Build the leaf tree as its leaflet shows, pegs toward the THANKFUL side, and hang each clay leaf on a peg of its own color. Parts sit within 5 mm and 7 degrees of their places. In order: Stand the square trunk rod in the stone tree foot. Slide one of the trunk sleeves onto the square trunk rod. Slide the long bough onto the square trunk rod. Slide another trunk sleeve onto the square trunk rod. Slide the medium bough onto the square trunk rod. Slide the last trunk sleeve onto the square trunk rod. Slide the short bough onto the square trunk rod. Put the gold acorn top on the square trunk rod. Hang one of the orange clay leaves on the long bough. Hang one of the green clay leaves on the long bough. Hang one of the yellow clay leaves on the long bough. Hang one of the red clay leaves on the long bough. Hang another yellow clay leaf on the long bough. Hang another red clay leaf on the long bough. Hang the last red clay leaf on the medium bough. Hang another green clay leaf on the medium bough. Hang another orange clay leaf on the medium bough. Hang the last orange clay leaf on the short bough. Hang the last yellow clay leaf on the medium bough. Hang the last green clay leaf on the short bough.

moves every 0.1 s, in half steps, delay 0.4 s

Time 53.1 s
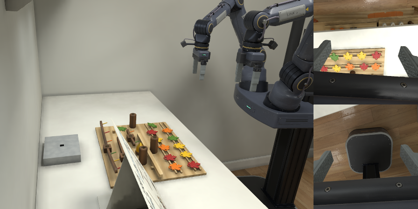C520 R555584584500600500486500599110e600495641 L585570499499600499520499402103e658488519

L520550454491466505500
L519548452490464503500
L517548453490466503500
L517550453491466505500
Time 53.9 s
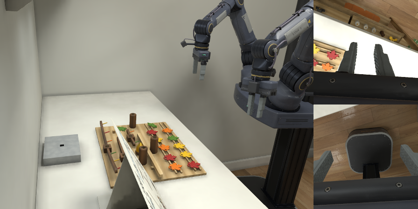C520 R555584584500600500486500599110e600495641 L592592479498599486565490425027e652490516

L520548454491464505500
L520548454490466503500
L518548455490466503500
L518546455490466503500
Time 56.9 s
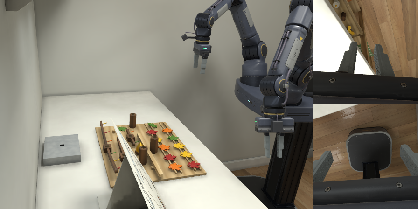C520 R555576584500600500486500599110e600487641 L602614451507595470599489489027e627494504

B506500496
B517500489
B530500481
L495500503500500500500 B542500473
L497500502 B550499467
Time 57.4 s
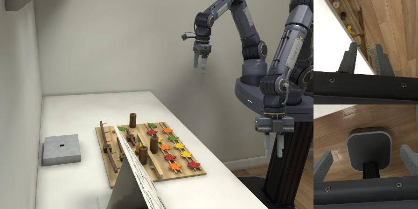C520 R555576584500600500486500599110e600487641 L602614451507595470599489489027e627494504

B558498462
B560498461
B561499461
B559499462
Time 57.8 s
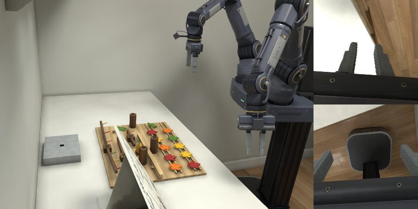C520 R543576588500600500491500600110e590487643 L583614453505595469598489484027e610494505

B553499465
B544499471
B534500478
B522500486
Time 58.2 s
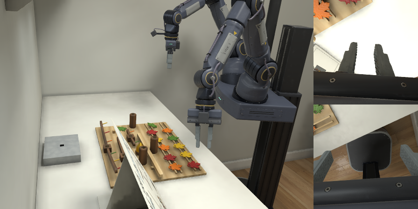C520 R516577601500600500503500600110e570487649 L540614461502595469595489472027e573494510

B509500494
hold
hold
L499502498498494501500
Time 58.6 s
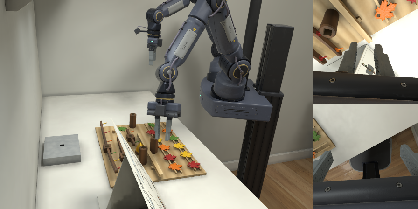C520 R497577612500600500512500599110e555487656 L508614471499595469593489464027e546494516

L498508497497486502500
L502510492496476505500
L505512485494470506500
L505514485492468507500
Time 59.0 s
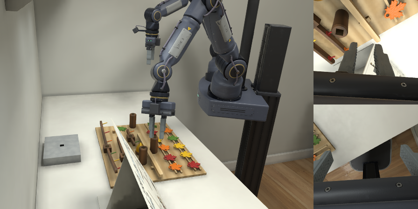C520 R496576613500600500513500599110e553487656 L505613472499595469592489463027e543494517

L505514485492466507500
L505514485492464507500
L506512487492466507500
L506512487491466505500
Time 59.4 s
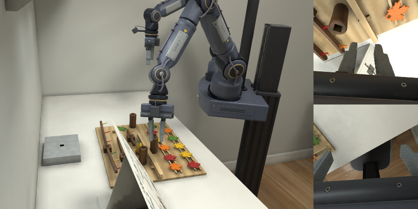C520 R495576613500600500513500599110e553487656 L505616470502594466597491479027e538497519

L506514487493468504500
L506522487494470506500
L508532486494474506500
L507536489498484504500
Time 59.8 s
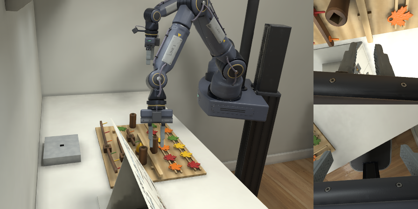C520 R495576613500600500513500599110e553487656 L506620466506592462600495505027e531501522

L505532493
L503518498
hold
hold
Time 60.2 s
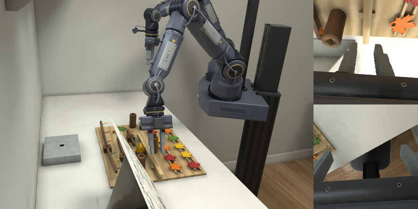C520 R495576613500600500513500599110e553487656 L507624463512591460597499526027e524507523

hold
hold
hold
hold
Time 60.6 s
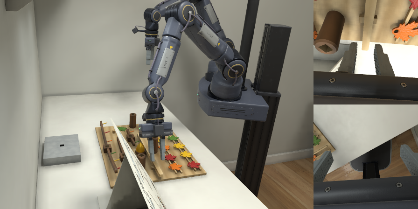C520 R495576613500600500513500599110e553487656 L507630462513591460595500530027e522511522

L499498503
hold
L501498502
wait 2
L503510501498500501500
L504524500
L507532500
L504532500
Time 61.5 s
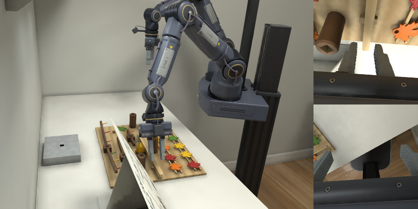C520 R495576613500600500513500599110e553487656 L507630462513591460595500530027e522511522

L503528501
L504522502
L502512503
hold
